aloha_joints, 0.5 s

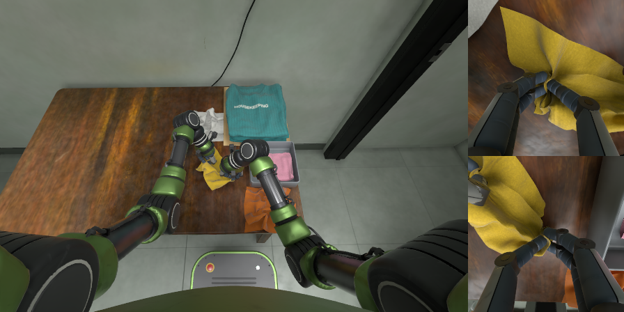R joints -22 4 97 38 -85 106, 470 9 49, 9 2 -100, 12 -99 -1, 0, tips 0 -7 146, 12 5 147, -12 4 148. L joints -5 21 70 35 -109 66, 556 120 19, 2 2 -100, -59 -81 -3, 0, tips 0 10 146, 12 -6 148, -12 -6 147. Torso joints 621. Base. Head 0 60. Camera 100 0 859, 50 0 -87, 0 -100 0
[-0.094, 0.370, 1.220, 0.605, -1.903, 1.146, 0.00, 0.000, 0.010, 0.146, 0.012, -0.006, 0.148, -0.012, -0.006, 0.147, -0.391, 0.068, 1.701, 0.655, -1.478, 1.846, 0.00, 0.000, -0.007, 0.146, 0.012, 0.005, 0.147, -0.012, 0.004, 0.148, 0.621, 0.000, 0.000, 0.000, -0.001, 1.049]

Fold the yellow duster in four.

[-0.054, 0.315, 1.359, 0.665, -1.908, 1.202, 0.00, 0.000, -0.003, 0.141, 0.012, 0.006, 0.143, -0.012, 0.005, 0.142, -0.392, 0.066, 1.705, 0.655, -1.478, 1.848, 0.00, 0.000, 0.006, 0.140, 0.012, -0.005, 0.142, -0.012, -0.008, 0.142, 0.620, 0.000, 0.000, 0.000, 0.002, 1.049]
